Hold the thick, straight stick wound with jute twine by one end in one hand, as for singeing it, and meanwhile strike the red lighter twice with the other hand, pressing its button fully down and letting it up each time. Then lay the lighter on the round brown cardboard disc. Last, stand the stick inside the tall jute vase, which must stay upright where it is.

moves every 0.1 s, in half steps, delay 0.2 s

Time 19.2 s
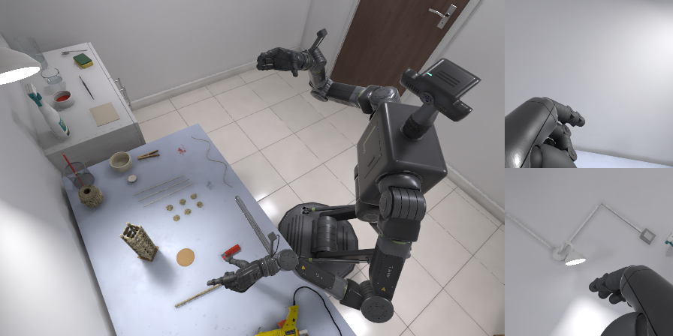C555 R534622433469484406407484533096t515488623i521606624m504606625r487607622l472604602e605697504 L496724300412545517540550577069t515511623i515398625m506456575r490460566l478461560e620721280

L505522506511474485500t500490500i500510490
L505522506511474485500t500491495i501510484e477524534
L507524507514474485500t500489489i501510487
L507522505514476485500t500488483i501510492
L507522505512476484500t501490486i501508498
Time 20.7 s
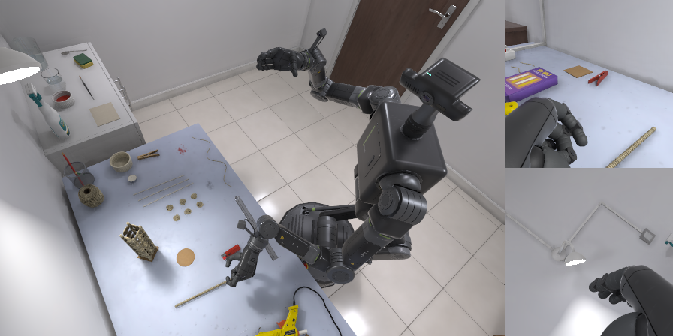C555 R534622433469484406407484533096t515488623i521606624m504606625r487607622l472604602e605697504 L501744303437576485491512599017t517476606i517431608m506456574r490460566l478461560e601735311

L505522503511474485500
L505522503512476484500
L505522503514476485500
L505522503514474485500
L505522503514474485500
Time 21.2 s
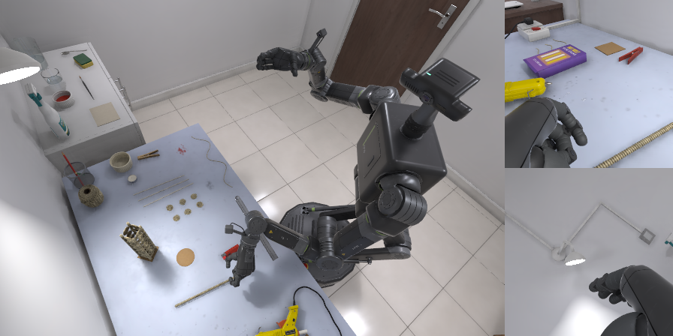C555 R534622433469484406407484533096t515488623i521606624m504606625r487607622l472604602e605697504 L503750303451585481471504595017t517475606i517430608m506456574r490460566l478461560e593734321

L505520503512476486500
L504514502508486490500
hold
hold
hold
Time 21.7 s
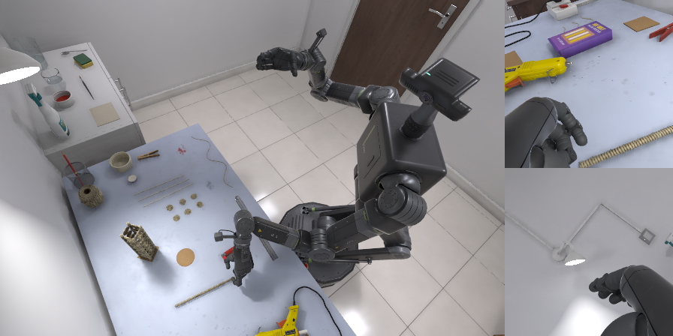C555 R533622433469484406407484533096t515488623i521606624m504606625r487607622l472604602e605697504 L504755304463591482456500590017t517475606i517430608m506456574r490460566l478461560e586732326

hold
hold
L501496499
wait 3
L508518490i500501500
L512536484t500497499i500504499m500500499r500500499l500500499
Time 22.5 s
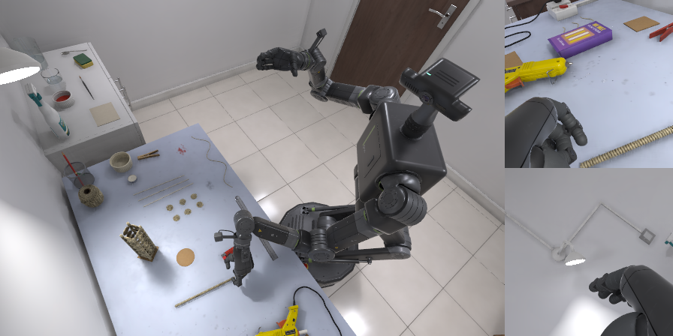C555 R534622433469484406407484533096t515488623i521606624m504606625r487607622l472604602e605697504 L504755304462591482456500590017t517475606i517430608m506456574r490460566l478461560e586732326

L514542482t500498500i500502500m500500501r499500500l501500500e522510486
L511530488500500503500t500497499i500502499m500501500
L507522493t501494498i501506498m500500497r500499498l500499498
L503516497t500501500i500501500m500499500r500499500l500500501
L501514499t500498500i500503500m500500499r500500499l500500499
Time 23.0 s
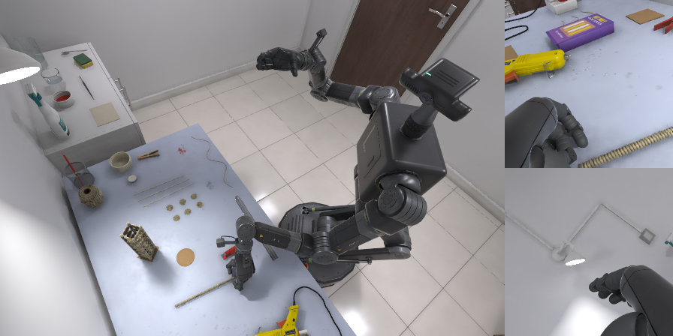C555 R534622433469484406407484533096t515488623i521606624m504606625r487607622l472604602e604697504 L506763301462591481456500590013t517473606i517433607m506457574r490460566l479461559e591734324

L501514499t500503502i499497502m500500502r500500501l500500501
Lt500501501
Lr500500501
Lt500502501
Lt500503501
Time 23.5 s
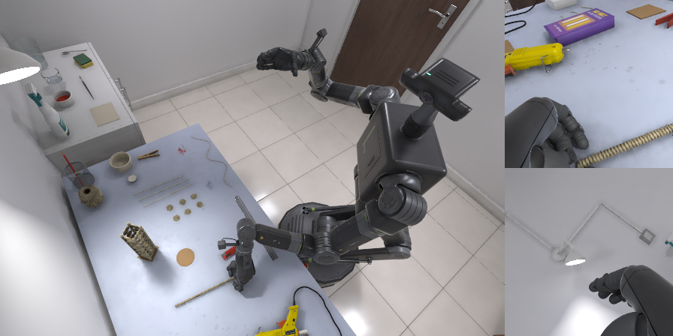C555 R534622434469484406407484533096t515488623i521606624m504606625r487607622l472604602e605697504 L506765301461590481456500590011t518472606i518435607m506457574r490460566l478461559e591734324

Li500498501
L503502500i500497501
L501496501t499502502
L500494503i499498501
hold
Li500501500
Lt500497499i500503499
Lt501494499i501506500
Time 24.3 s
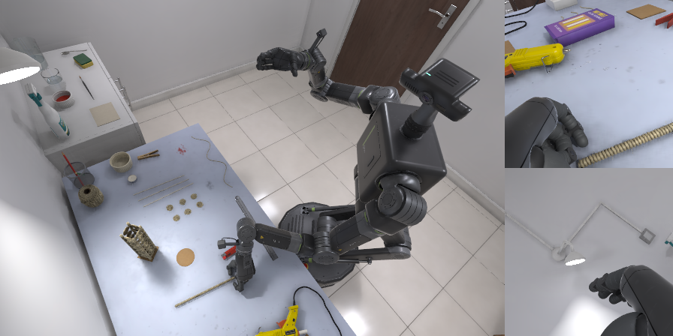C555 R534622433469484406407484533096t515488623i521606624m504606625r487607622l472604602e604697504 L506765301462590481456500590014t517474608i517432608m506457574r490460566l478461559e591734325

hold
Li500505500
Lt500499500i501506500
Lt500499500i501506500
Lt500498500i501506500
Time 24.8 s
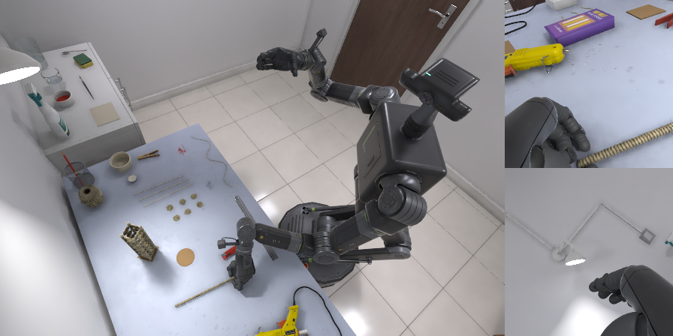C555 R534622433469484406407484533096t515488623i521606624m504606625r487607622l472604602e604697504 L506765301462590481456500590005t518468607i518439608m506457574r490460566l478461559e591734325

Lt500497500i501506500
Lt500496499i501506499
Li500502499
Lt500500498i500502498
Lt500497498i500505497m500500498r500500498l501500498
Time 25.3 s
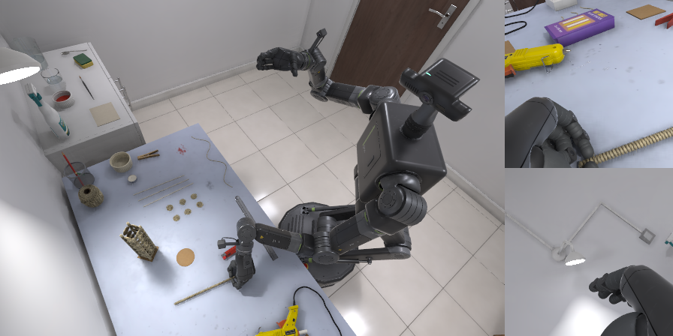C555 R534622433469484406407484533096t515488623i521606624m504606625r487607622l472604602e604697504 L506764301462590481456500590000t518465607i519446609m506457574r490460566l478461559e591734325

Lt500494496i501508495m500500497r500500497
Lt501493497m500500497l501500497
Lt500494498i501506497m500500497r500500497
Lt500497499i501504498m500500497r500500497l501500498
Lm500500497l500500498
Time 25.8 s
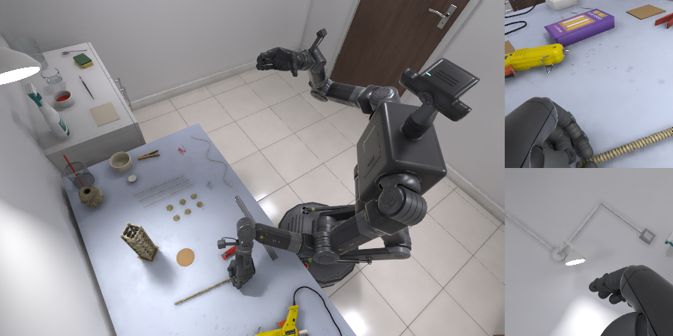C555 R534622433469484406407484533096t515488623i521606624m504606625r487607622l472604602e604697504 L506765301462590481456500590000t518465606i519447608m506456571r490460563l479461556e591734325

Lm500500497r500500497l500500498
Lm500500497r500499498l500499498
hold
L501496499
L501492499m500499499r500499499
R496508493504500502500t500505501i500495501m500494500r500495500l500496502 L501486499
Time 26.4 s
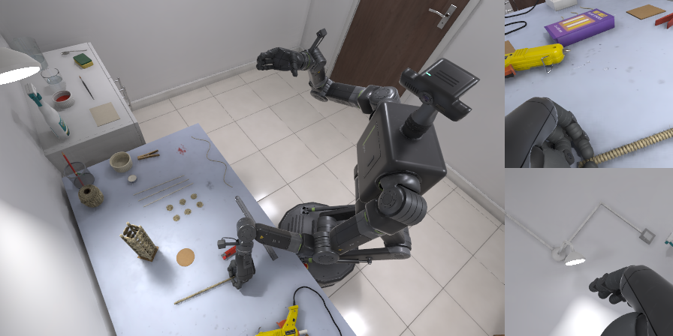C555 R534622433469484406407484533096t515488623i521606624m504606625r487607622l472604602e604697504 L506765301462590481456500590000t518465606i519447608m506456566r490459559l479459553e591734325

R487528482515498505500t500511501i500489501m500489500r500489500l500492504 L501482499
R475550469525498507500t500511501i500488501m500488500r500488500 L501474499500498500500
R468564459532498509500t500513500i500488500m500488500r500488500l500495503 L503462500
R464572451535496512500t500512500i500489500m500488500r500488500l501494503 L501448504500506500500
R462576451538496512500t500512500i500489500m500488500r500488500l501492503 L504436513500516500500
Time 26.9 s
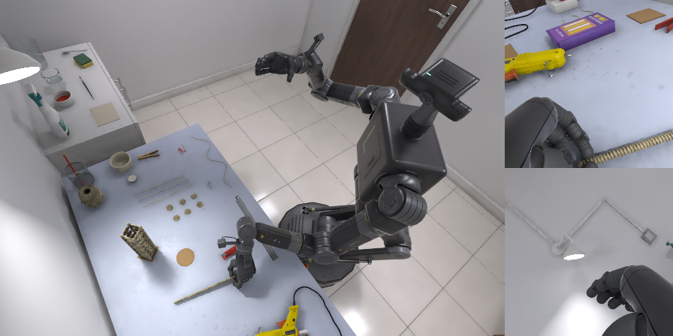C555 R530630429471494405407477530080t515499624i521594626m504595625r488595622l472597606e604697504 L507760301462590481456500590000t518465606i519447608m506455565r490459559l479459553e590733324

R462576451538496512500t500513500i500489500m500488500r500488500l501489502 L504438523501528501500e510502478
R464574451538496512500t500511500i500489500m500488500r500488500l500489501 L506454527500536503500
R463576450539496511500t500510500i500493500m500493500r500494500l500488500 L504470529500538503500t501496498i501505497r499499499l500499499
R462578448539496511500t500502500i500494500m500495500r500495500l500490500 L504476531500540503500i500504498
R463576450539498511500t500502500m500497500r500497500l500496500 L504478531501540504500t500497499
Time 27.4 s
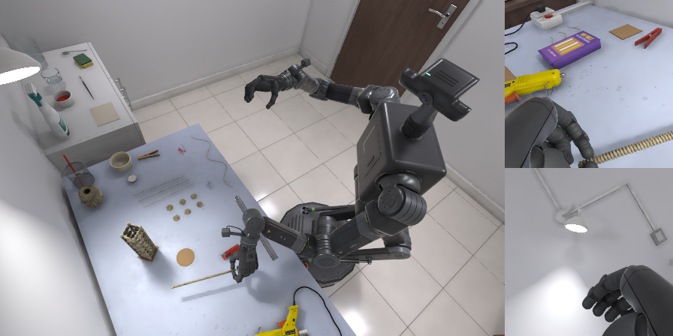C555 R520651417474523406410460516043t515518624i521576626m504576625r488576622l473582609e600696502 L507747306458590490475500597000t518465606i519447608m506455565r490459558l479459553e593734320

R463576450538498512500m500499500l500497500 L505480530501540501500
R462578448538496512500t500508498i500495499m500498499 L505478530501540501500i501504497
R462576448538496512500t500501500i500499500m500499500 L504478531500540503500e522500467
R463576450538498512500t500505499i500497499m500498499 L504480531501540504500
R465576449538498512500t500498501i500502500m500500501 L504480531501540504500
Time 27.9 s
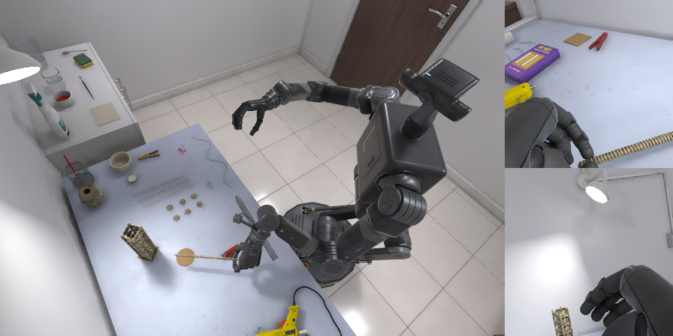C555 R509672404473550418414448497032t515524624i521569625m504572625r488572622l473574609e591695495 L508742315455589506510499599000t518466607i519447608m506455565r490458558l478458552e599735314

R465578449539496511500 L504478531501540504500
R465576449539496511500 L504478531500540503500
R463578447538498512500 L504478531501540501500
R465578449538498512500 L504478531501540501500
R465578449538496512500 L504478531501540504500e507488466
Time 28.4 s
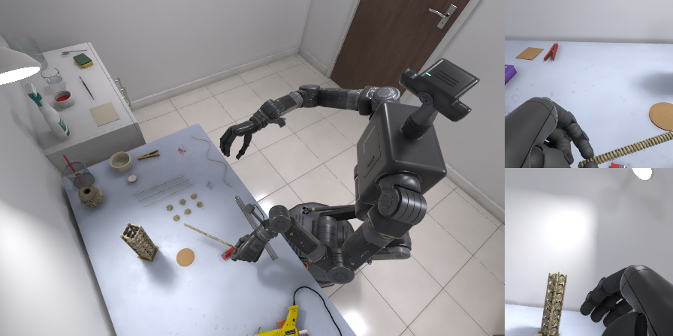C555 R499694391469572438420445475034t515522624i521571625m504572626r488572622l473574609e582694483 L508737324458588521544499590000t518466607i519447608m506455565r490458558l478458552e603734307

R463576450538496512500 L502478533501540504500
R466570453535498512500 L502478533501540504500t501496498
R472560460531498510500 L502478533501542501500
R483542472522498507500 L504482526501532501500t500496498
R493518490 L502488514501516501500
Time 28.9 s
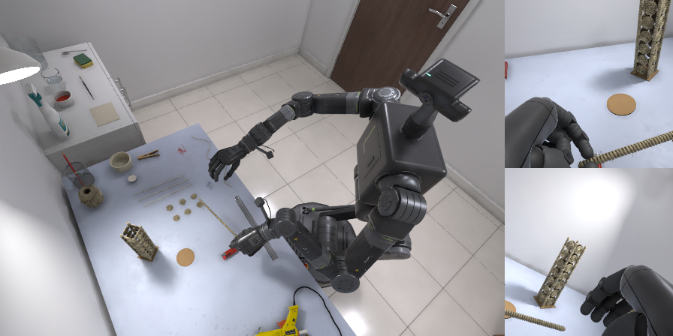C555 R490714379463585462427448456034t515522624i521571625m504572626r488572622l473574609e574694467 L509732332466587536573500569000t518466607i519447608m506455565r490458558l478458552e603731300

R500502500 L503494506
hold
hold
hold
hold
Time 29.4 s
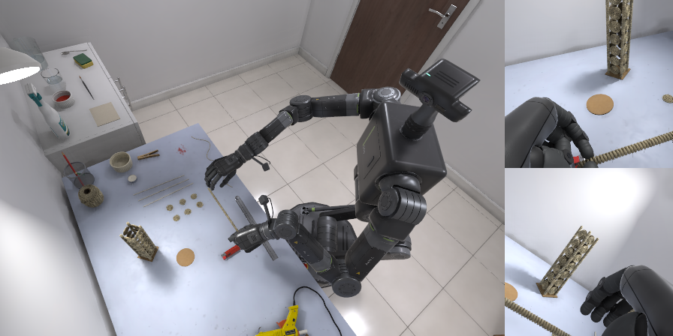C555 R488718377461587468428450452034t515522624i521571625m504572626r488572622l473574609e574693465 L509730335470587540580500560000t518465606i519447608m506455565r490458558l478458552e603730298

R504496502
R504494502 L503498503
hold
L503498503
hold
hold
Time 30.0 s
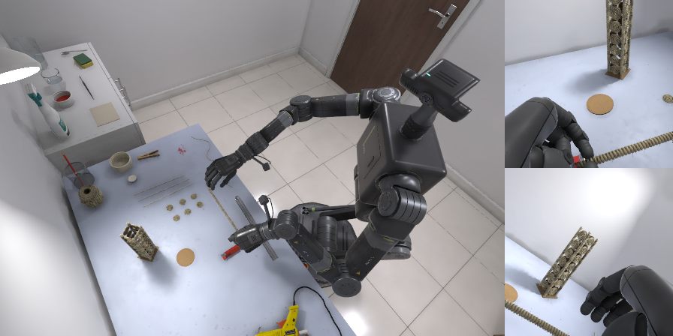C555 R488718377461587468428450452034t515522624i521571625m504572626r488572622l473574609e574693465 L509731335470587540580500561000t518465606i519447608m506455565r490458558l478458552e603731298

R492516494499498501500t500501499m500499499r500497500l500497500
R482532486497494500500t500507499i500498500m500497499r500494500l500494500
R482536486t500502500i500499500m500497500r500498500l500499500
R486526491t500503500i500496500m500495500r500496500l500497500
R492522491t500502500i500496500r500498500
R493518493t500501500i500498500m500499500
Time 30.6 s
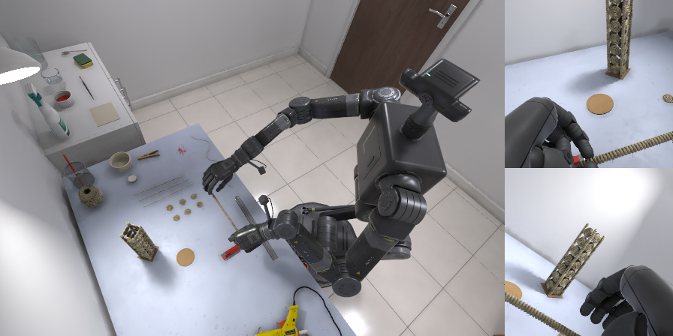C555 R484724374463586466429450450028t515526624i521569625m504568625r488568622l473570609e572693461 L509731335470587540580500561000t518465606i519447608m506455565r490458558l478458552e603731298

R496510496t501510498i500496499m500497499
Rt500500501i500499500m500499500
Rt500504500i500498500m500498500
Rt501510497i500494499m500497499
Rt500498500i500500501m500501500
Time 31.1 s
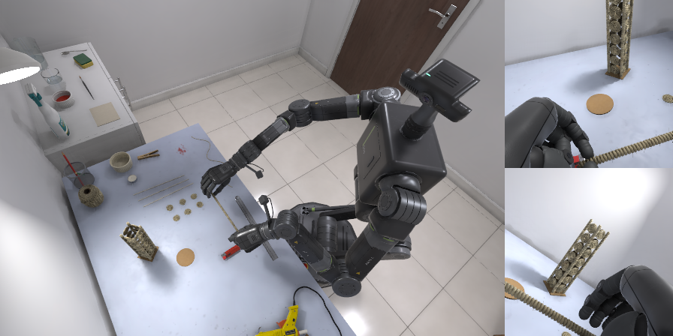C555 R483727372463586466429450450020t515530624i521565625m504565625r488566622l473568609e572694458 L509731335470587540580500561000t518465606i519447608m506455565r490458558l478458552e603731298

Ri500502501e497490503
R503500503500498500500t499492502
Rt499502501i500495500m500496501r500495500l500495500
hold
Rt500505500i500494500m500495500r500495500l500495500
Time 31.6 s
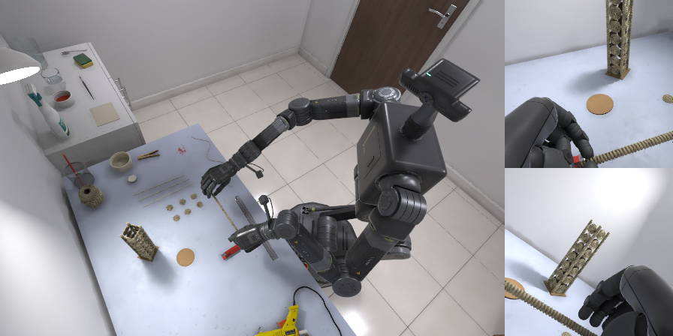C555 R483728373463586466430450450020t515530624i521564626m504565625r488565622l473567609e571692459 L509731335470587540580500561000t518465606i519447608m506455565r490458558l478458552e603731298

Rt500505500i500494500m500494500r500495500l500495500
Rt500504500i500494500m500494500r500495500l500495500
Rt500504500i500493500m500495500r500494500l500494500
Rt500500499i500498500m500494500r500494500l500494500
Rt501505498i500496498m500498499r500492500l500493500
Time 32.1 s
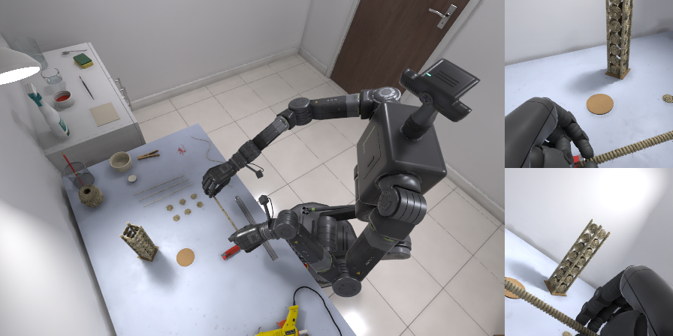C555 R483728373463586466430450450006t515535625i521555627m504556626r488556622l472558609e571692459 L509731335470587540580500561000t518465606i519447608m506455565r490458558l478458552e603731298

Rt501514495i499493496m500498498r500498499
Rt502523492i499491496m500498498r500497499
Rt502524491i499491496m500497498r501496498
Rt502521492i500490496r501496498
Rr501495498
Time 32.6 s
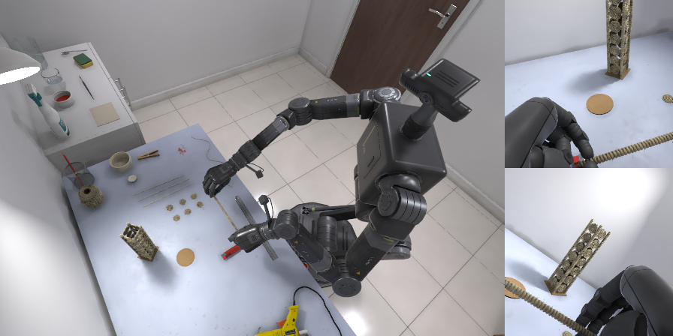C555 R483728373463586466430450450002t515537624i521554625m504554625r487554623l472551609e572692459 L509731335470587540580500561000t518465606i519447608m506455565r490458558l478458552e603731298

hold
Rr501496498
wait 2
Lt500499499i500502499
Lt500499500i500501500
Lt500501500i500499500
Lt500502500i500498500
Lt500503501i500497500
Lt500503500i500497500
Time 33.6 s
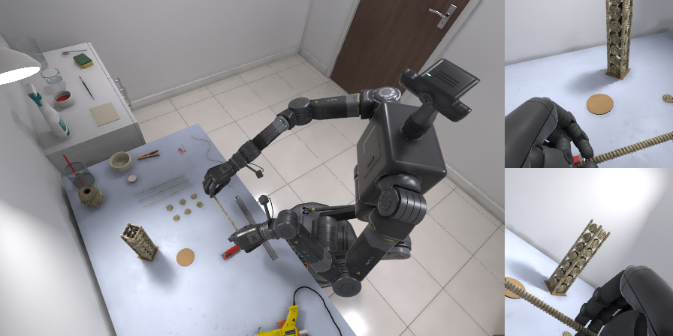C555 R483728373463586466430450450002t515537624i522553625m504554625r488554622l472551609e571692459 L509731335470587540580500561000t518466606i519446608m506455565r490458558l478458552e603731298

Lt500508501i499489499m500501503r500501502l500501502
Lt499509500i498486499m500501506r500502504l500500503
Lt499507501i498489500m500500506r501502504l500502505
Lt500502499m500500505r501502504l500501503
Lm500500504r500501503l500500502
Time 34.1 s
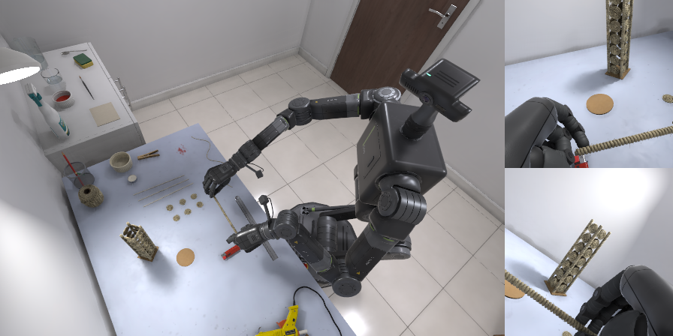C555 R483728373463586466430450450002t516537624i522554625m504554625r488553622l472551609e571692459 L509731335470587540580500561017t517476607i517432607m506456570r490460561l478459555e603731298

Ll501500502
Lr500499503l501501502
Lr500499502l501501502
Rt501519493i498488496 Lt499503501i500497500
hold
Lt499502500
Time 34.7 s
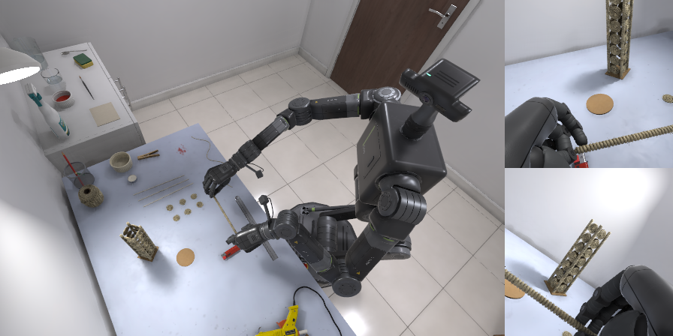C555 R483728373463586466430450450002t516537624i522554626m504554625r488553622l472551609e571692459 L509731335470587540580500561017t517476606i517431608m506456574r490460566l479461559e603731298

hold
R498496507
R491496516
R483498526e490472509
R481498530e488460511
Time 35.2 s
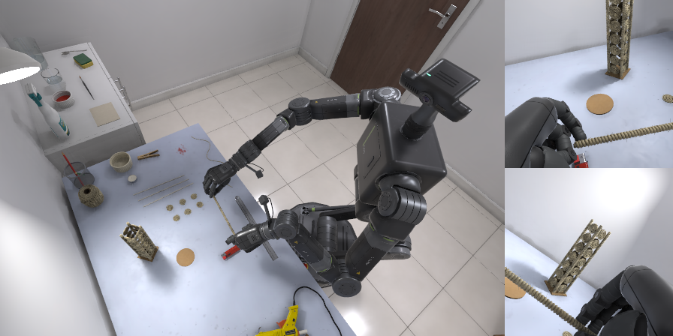C555 R483728373463586466430450450002t516538624i521555626m504554625r488553621l472551609e571691459 L509731335470587540580500561021t516478606i517428608m506456574r490460566l479461560e603731298

R483498529501502499500e487462506 L503500500t499505501i499495500
R482500527504504499500 L503506497t498511507i498489507
R482508522509508498500 L502512496t499514513i498485515
R481512517512512495500t500519493i499487494 L500512494499500501500t499515515i499486515
R484516512515514492500 L502516493t501518511i500484509
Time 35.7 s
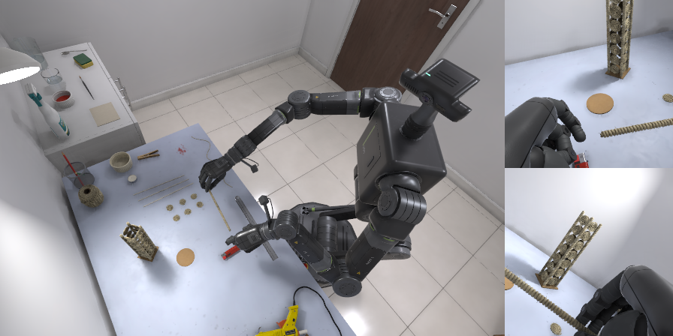C555 R477729380463587468428451450002t516538624i521555626m504554625r488553621l472551609e569684460 L509732334470587540580500561033t515486611i515420613m506456574r490460566l479461560e604731298

R485516511516516494500 L502518490497500500500t501517504i501485502
R487516509516516494500 L502520490t501512500
R487518512516516494500 L502522490t499506499i500495499
R490514509514512495500 L500526492
L501526489497500500500
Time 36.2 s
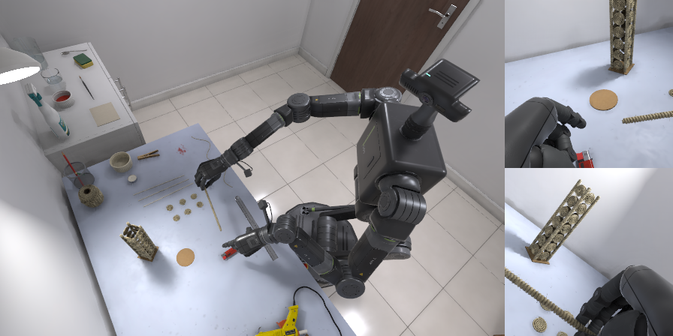C555 R473733384465592484420462454002t516537624i522554626m504554625r488553621l472551609e567684453 L509737332470587539580501560068t516510624i515396624m506456574r490460566l479461560e608731297

L501524489
L501524489
L502524490499500501500
L502522490e512498492
L500518492e509496492
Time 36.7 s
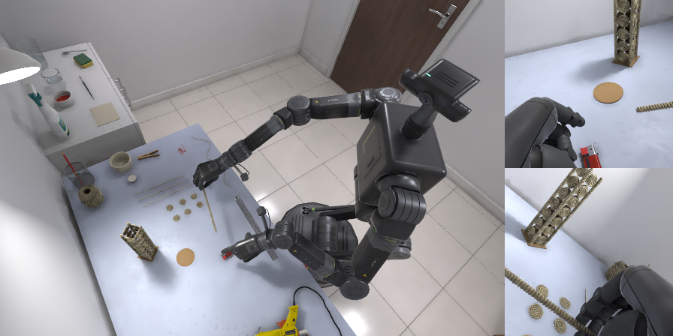C555 R472735385466594491417466456002t516538624i522554626m504554625r488553621l472551609e567683451 L509744329470588538580501560070t515511623i515395624m506456574r490460566l479461560e611732296

L500516492
L500514494497500500500
L502514496
L503510497
hold
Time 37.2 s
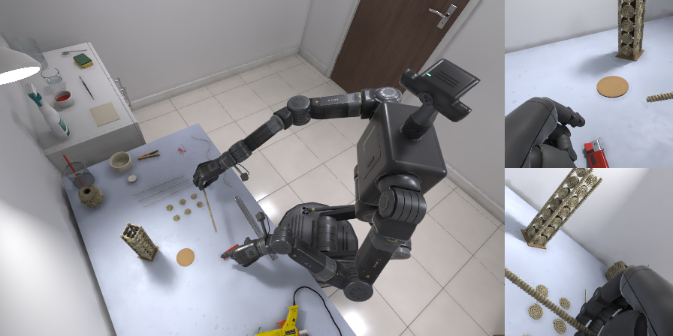C555 R472735385466594490417466456002t516538624i522554626m504554625r488553621l472551609e567683450 L508749327470588536580502560070t515511623i515395624m506456574r490460566l479461560e613731295

hold
L501496501
Rt499519493m501498500
hold
hold
hold
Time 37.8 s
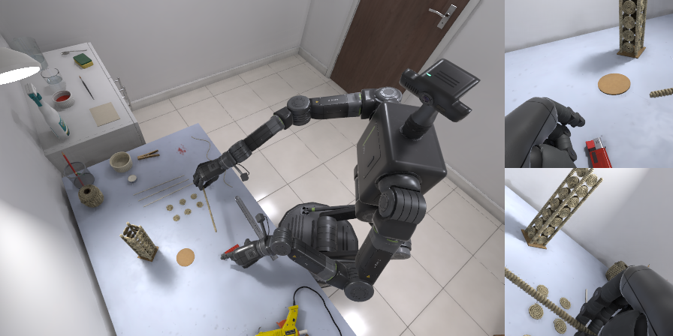C555 R472735385466594490417466456002t515537624i522554626m504554625r488553621l472551609e567683451 L509750326470588536580502560070t515511623i515395624m506456574r490460566l479461560e614731295

L501496501
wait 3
L495516497500498500500t500496501i500501500
L488532495t500491502i500506502m500500499r500500499l500500499
L488536495t500498501i500501501m500500501r500500501l500501500
L490528495i500501501r500500501l500501500
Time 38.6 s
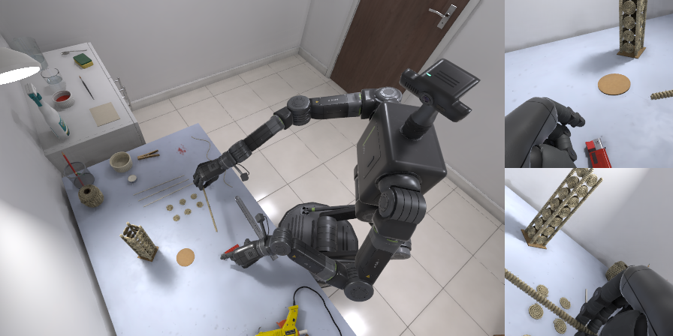C555 R472735385466594490417466456002t515538624i522554626m505554626r488553622l472551609e567683451 L508753326470588536579502561068t515509624i515396624m506456574r490460566l479461560e614732296

L497520497m500500501l500500501
L500516500
L501512501r500500499
L501512501
hold
